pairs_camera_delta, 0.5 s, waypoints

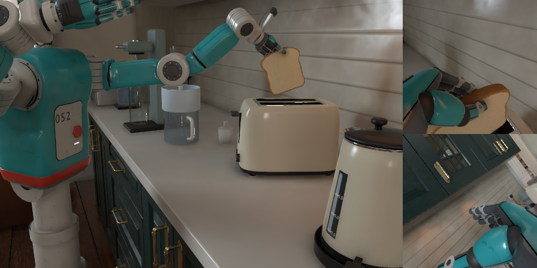R -122 -205 540, 72 -34 60, 65 2 -76, 63, tips 10 -8 81, 14 69 82, 3 70 83, -8 70 80, -19 69 68. L 221 -227 999, 83 54 16, 1 26 -96, 5, tips 11 -23 82, 14 -38 83, 3 -38 83, -8 -43 80, -18 -44 72. Camera 371, 0 -96 -26

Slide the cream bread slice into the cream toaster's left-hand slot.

R: position x=+0 y=+0 z=+0 rotation rx=+0.0 ry=+0.0 rz=-0.1 | L: position x=+1 y=+23 z=+9 rotation rx=+1.3 ry=+0.4 rz=+0.3 grip=-2 thumb thumb_x=+0 thumb_y=-1 thumb_z=+0 index index_x=+0 index_y=+1 index_z=+0 middle middle_x=+0 middle_y=+0 middle_z=+0 little little_x=-1 little_y=+0 little_z=+0
